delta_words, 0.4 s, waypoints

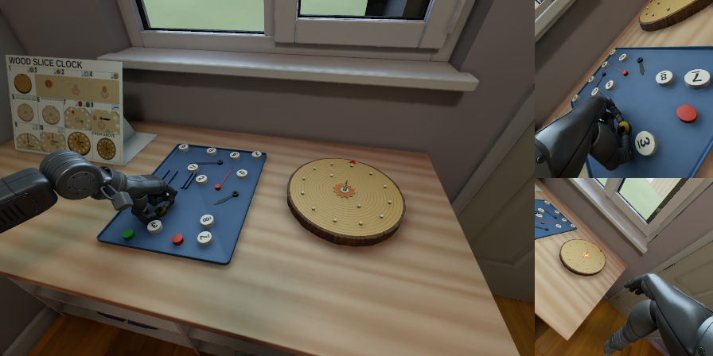R 388 100 94, 0 100 1, 5 -1 100, 96, tips 15 -12 123, 21 106 124, 4 106 125, -13 107 122, -28 104 102. L -271 461 399, 0 100 0, -55 0 -84, 11, tips 18 -28 106, 18 -65 108, 7 -44 66, -9 -40 59, -21 -40 53. Base. Head 3 29. Camera 462, -1 66 75, 100 1 0

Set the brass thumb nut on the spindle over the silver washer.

R right 0 L up 2 close 11t500493497i501509496m500499496r499498497l500499498 E500500
